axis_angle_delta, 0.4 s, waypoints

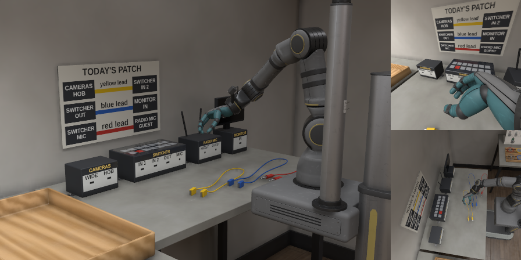R 459 69 204, -8 72 -69, 99 -1 -12, 23, tips 12 22 105, 20 57 105, 5 57 105. Base. Camera -601 1242 522, 67 -71 -20, -73 -69 0

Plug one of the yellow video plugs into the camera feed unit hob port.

position: -2.1 7.3 -15.7; rotation: -0.20 -0.35 0.91 20.7; thumb: 0.0 0.0 0.0; index: 0.1 0.0 0.0; middle: 0.0 0.0 0.0
base: 0.0 0.0 0.0
